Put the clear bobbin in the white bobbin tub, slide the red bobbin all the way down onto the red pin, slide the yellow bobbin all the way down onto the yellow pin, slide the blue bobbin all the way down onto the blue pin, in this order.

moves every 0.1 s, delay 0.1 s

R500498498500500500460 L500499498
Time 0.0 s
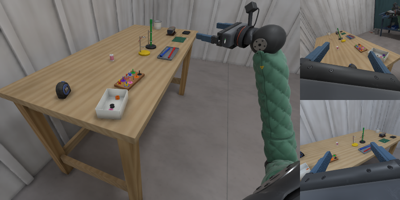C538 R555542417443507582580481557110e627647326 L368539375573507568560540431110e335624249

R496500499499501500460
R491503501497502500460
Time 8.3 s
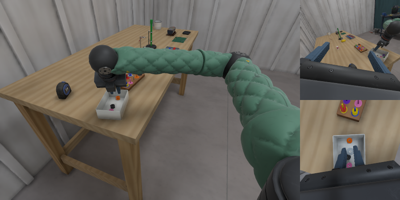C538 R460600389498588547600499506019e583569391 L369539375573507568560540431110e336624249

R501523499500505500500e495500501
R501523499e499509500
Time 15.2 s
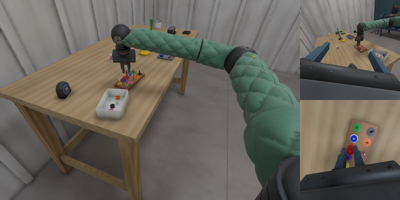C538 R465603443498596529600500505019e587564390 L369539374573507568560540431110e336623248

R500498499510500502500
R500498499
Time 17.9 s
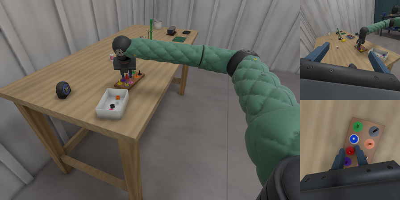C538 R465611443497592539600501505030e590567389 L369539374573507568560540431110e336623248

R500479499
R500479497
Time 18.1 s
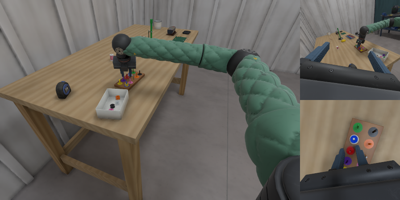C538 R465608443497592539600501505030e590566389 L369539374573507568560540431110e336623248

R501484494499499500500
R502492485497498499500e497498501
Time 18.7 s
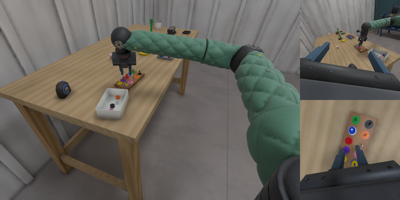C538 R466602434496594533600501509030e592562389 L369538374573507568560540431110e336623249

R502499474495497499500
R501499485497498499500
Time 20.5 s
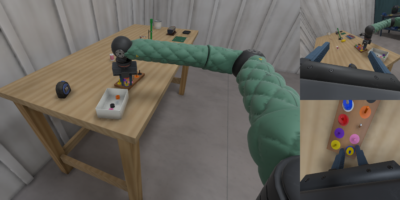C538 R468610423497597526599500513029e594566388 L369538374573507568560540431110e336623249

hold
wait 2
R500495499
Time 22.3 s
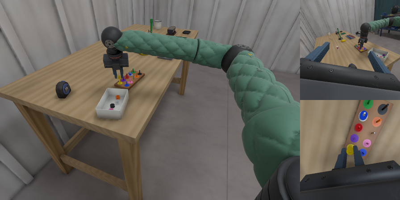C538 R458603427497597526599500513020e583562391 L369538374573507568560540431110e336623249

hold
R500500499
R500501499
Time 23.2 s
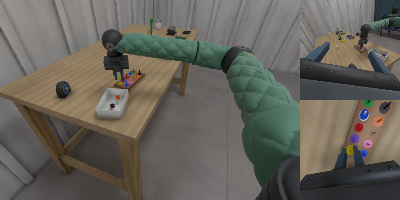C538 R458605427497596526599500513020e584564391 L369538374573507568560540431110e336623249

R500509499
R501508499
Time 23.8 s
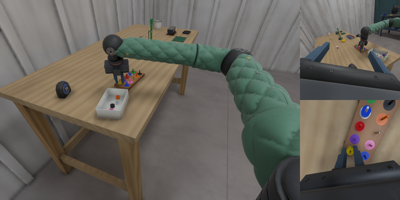C538 R458610428497596526599500512020e584566391 L369538374573507568560540431110e336623249

hold
R500500499499500500511
hold
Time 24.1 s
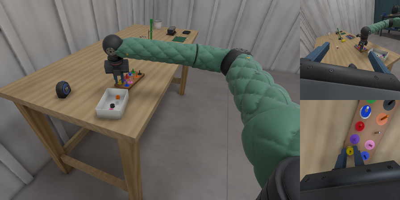C538 R458610428497596526599500512020e584566391 L369538374573507568560540431110e336623249

hold
hold
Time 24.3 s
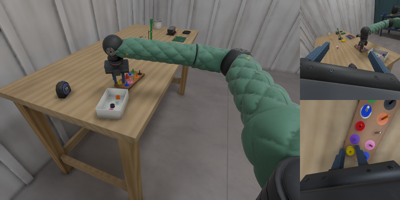C538 R457611427497597525599500512031e583566391 L369538374573507568560540431110e336623249

R501495499
R501490499
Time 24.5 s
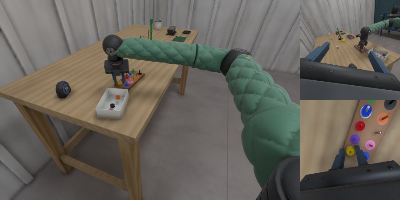C538 R458610427497597525599500512031e584566391 L369538374573507568560540431110e336623249

R501484499
R500478499
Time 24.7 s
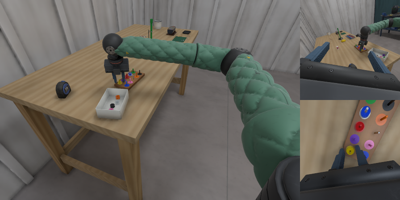C538 R458608427497597525599500512031e584566391 L369538374573507568560540431110e336623249

R502479502
R505487508500499500500
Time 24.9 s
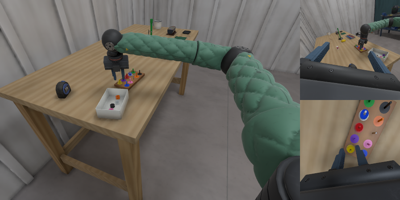C538 R458604427497597525599500513031e583564391 L369538374573507568560540431110e336623249

R510494519500497500500
R515497530500496500500
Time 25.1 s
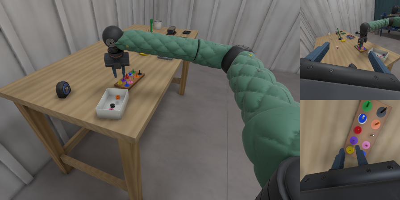C538 R459602430497597525599500513031e584563391 L369538374573507568560540431110e336623249

R520498538501495500500
R521499540501495500500e507498498
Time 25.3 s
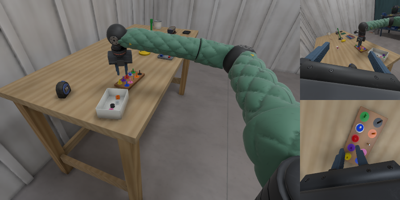C538 R462602437496597525599500516031e585563391 L369538374573507568560540431110e336623249

R519499534500495500500e503500499
R513498523500497500500e499502500
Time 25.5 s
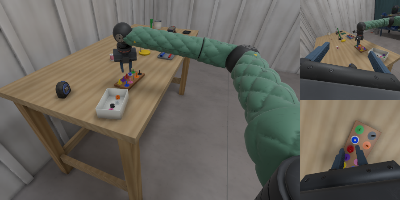C538 R466602445495597525598500520031e588562390 L369538374573507568560540431110e336623249

R507498513e496503501
R503498505501499500500
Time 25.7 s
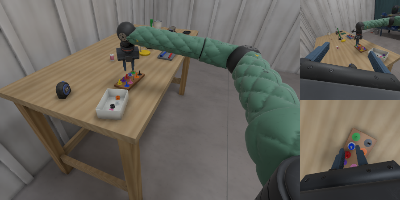C538 R468603449495597525598500522031e589563390 L369539374573507568560540431110e336624248

hold
hold
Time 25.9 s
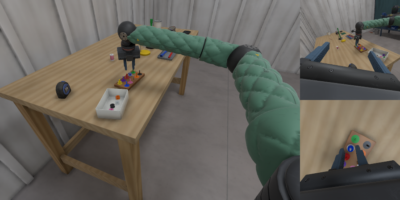C538 R469602450494597525597500523031e589562390 L369539374573507568560540431110e336623248

R500498499
R500500499
R500504499
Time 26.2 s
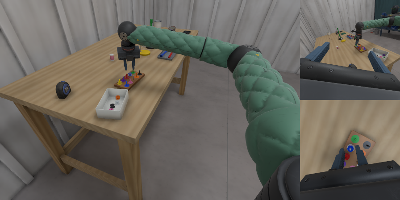C538 R469602450494597525597500523031e589562390 L369539374573507568560540431110e336623249

R500509499
R500515499
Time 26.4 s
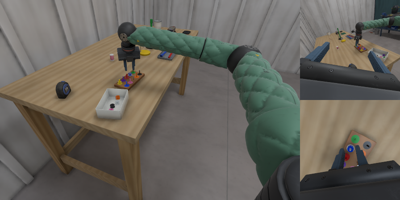C538 R469604450494597525597500523031e589563390 L369539374573507568560540431110e336623249

R500517498
R500513498
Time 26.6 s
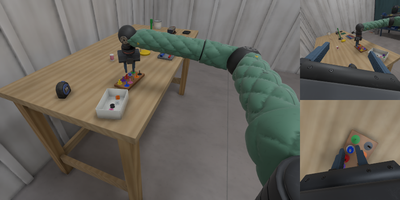C538 R469607450494597525597500523031e589564390 L369539374573507568560540431110e336623249

R500506499
R500501499
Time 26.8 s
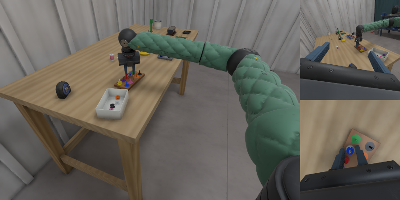C538 R469610450494597525597500523031e590565389 L369539374573507568560540431110e336623248

hold
R500498499500500500469
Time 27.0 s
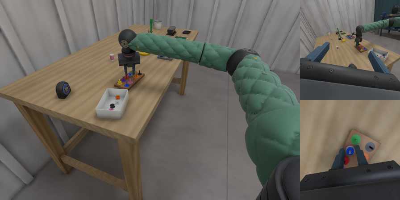C538 R469611450494597525597500523031e590566389 L369539374573507568560540431110e336623248

hold
hold
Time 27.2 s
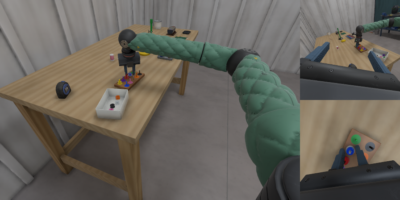C538 R469611450494597525597500523031e590566389 L369539374573507568560540431110e336623249

hold
hold
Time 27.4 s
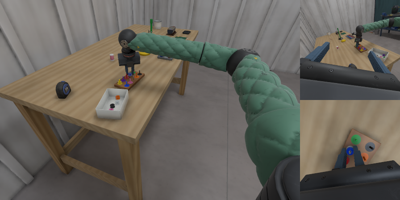C538 R469611450494597525597500523019e589566389 L369539374573507568560540431110e336623248

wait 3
R500494499
R500489499
R500482499
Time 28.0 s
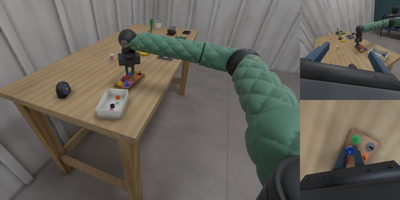C538 R469610450494597525597500523019e589565389 L369539374573507568560540431110e336623248

R501479498
R500481496
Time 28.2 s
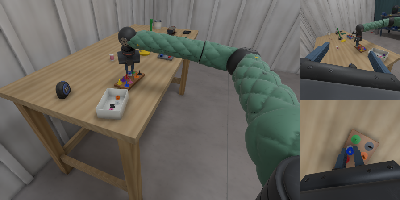C538 R469607450494597525597500523019e589564390 L369539374573507568560540431110e336623248

R500487492
R499494480
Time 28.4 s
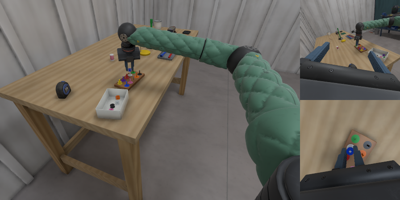C538 R469603450494597525597500523019e589563390 L369539374573507568560540431110e336623249

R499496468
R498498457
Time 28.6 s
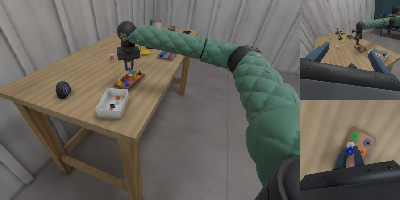C538 R469602447494597525597500523019e590563389 L369539374573507568560540431110e336623248

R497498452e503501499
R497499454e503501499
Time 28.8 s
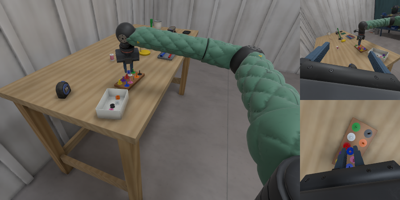C538 R468602438494596526597500523019e592563389 L369539374573507568560540431110e336623248

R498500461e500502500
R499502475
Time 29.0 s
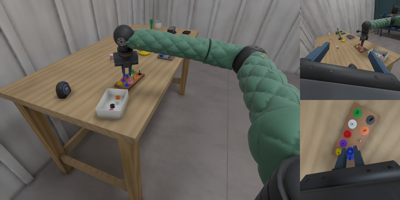C538 R468602429494596526597500523019e594563388 L369539374573507568560540431110e336624248

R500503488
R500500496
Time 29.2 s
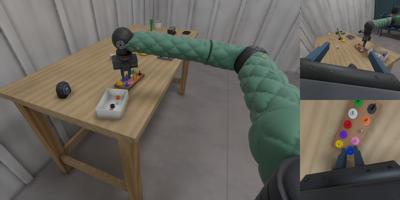C538 R467602424494596526597499523019e594563388 L369539375573507568560540431110e336623249

hold
hold
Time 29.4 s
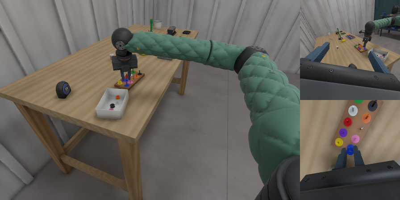C538 R467603422495597525597500523019e595563388 L369538375573507568560540431110e336623249

R500499499
R500500500
R500501500
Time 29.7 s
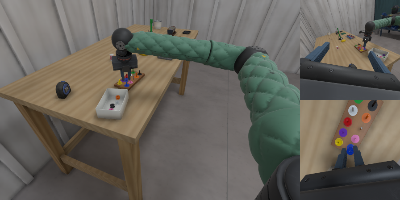C538 R467603422494597525597500523019e595563388 L369538374573507568560540431110e336623249

R500502499
R500503499
